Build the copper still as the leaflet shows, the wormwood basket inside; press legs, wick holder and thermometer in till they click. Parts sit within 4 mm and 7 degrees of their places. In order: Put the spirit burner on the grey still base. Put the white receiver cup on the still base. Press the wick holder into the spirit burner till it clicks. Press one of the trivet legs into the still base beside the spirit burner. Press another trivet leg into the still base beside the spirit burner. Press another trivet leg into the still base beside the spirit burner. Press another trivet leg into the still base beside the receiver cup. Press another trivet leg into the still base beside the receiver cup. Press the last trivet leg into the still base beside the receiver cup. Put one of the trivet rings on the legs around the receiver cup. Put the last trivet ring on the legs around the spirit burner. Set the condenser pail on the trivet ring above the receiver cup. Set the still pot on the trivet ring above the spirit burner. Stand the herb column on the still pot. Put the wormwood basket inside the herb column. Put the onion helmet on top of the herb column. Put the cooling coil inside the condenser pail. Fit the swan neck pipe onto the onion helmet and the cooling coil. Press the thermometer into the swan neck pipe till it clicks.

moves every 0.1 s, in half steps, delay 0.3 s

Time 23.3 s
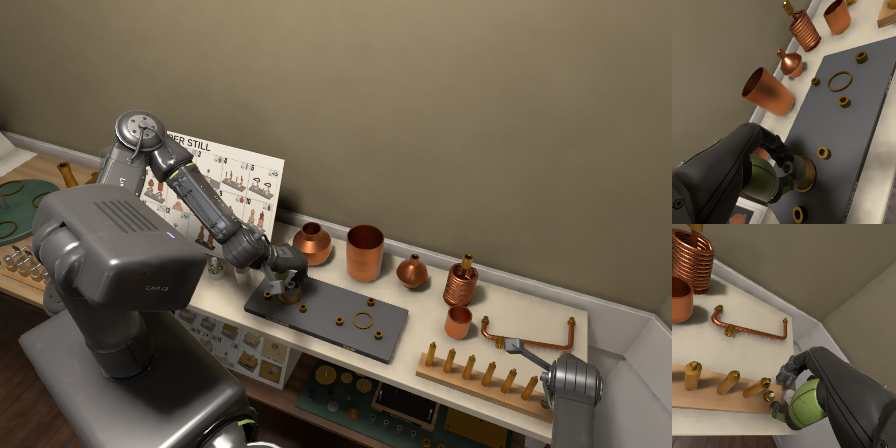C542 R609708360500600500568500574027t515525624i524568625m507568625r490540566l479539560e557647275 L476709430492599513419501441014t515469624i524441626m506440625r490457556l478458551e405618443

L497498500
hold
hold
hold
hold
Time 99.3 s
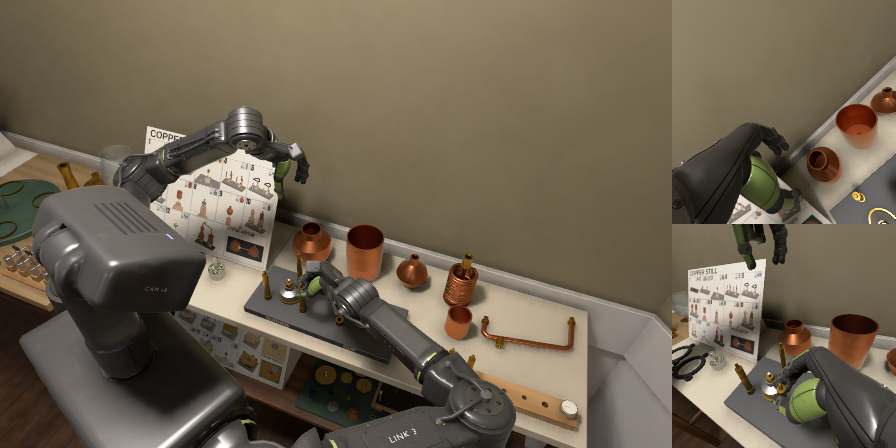C542 R485701418433573515521500598007t515535624i523555625m507559624r490543556l478542551e553659323 L478659460500600500447500415058t515490624i523417626m506417625r490460566l479461560e397647448

Rt501514496i499494498m499491496
Rt502523490i498489495m499487493l500500501
Rt503529487i497487494m499484492
R497504497501500499500t503530486i497487494m499483491
R497510497500502497500l501500500
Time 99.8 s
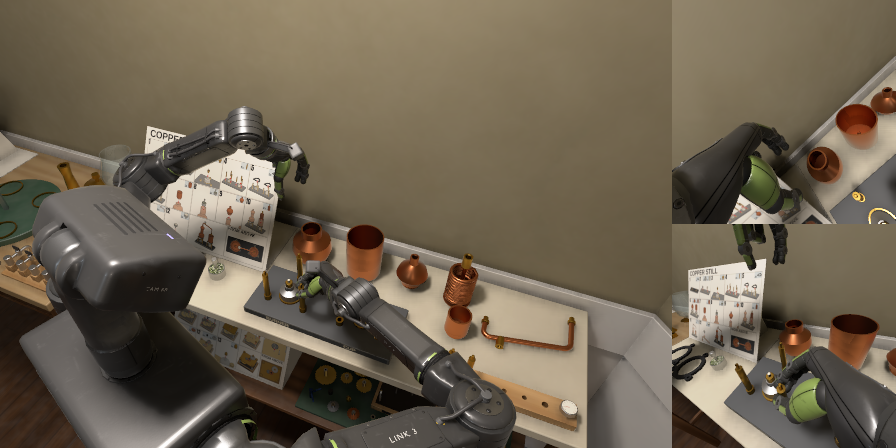C542 R484701418433573515521500598006t515536624i524555625m506559624r490543556l478542551e554659323 L478659460500600500447500415058t515490624i523417626m506417625r490460566l479461560e397647448

R499516496t503528487m502484492
R497522494t502528487m505485493
R497522494
R496516496t497528487
R497504494
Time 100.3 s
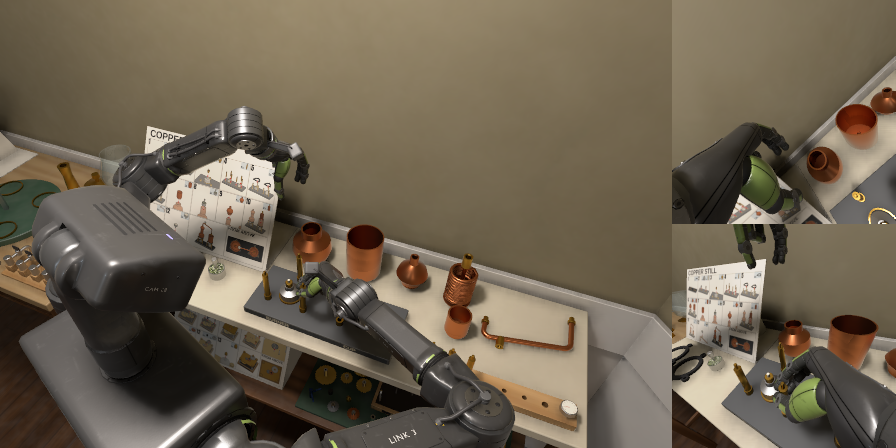C542 R485703418434574516522498598002t518538623i523553624m506557623r490543556l478542551e553660323 L478658460500600500447500415058t515490624i523417626m506417625r490460566l479461560e397647448

R500494494
R499492496
hold
R500494494
hold
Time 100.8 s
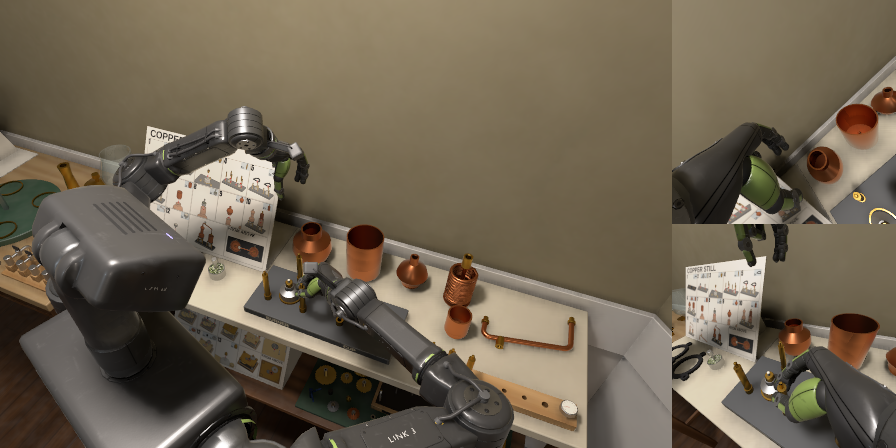C542 R484703418435574515522500598003t518538624i523553624m509558624r490543556l478542551e553660324 L478659460500600500447500415058t515490624i523417626m506417625r490460566l479461560e397647448

R500498497500500500500t497527487i498490496m496483492
hold
R502498496
hold
hold
hold
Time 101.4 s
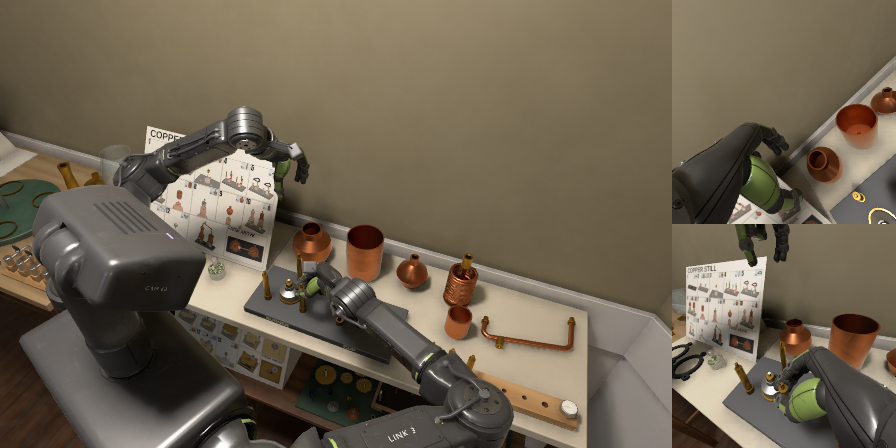C542 R484702418435574515522499598002t515538623i523552624m504559624r490543556l478542551e553660324 L478658460500600500447500415058t515490624i523417626m506417625r490460566l479461560e398647448

Rt499514494i499496498m502491496
Rt499500500i500499500m500499500
Rt500498500i500502500m499502500
Rt500497500i500504500m499504500
Rt499493500i501510500m500507500r500499502l500499501
Rt500492501i500512501m502508501r500500504l500500503
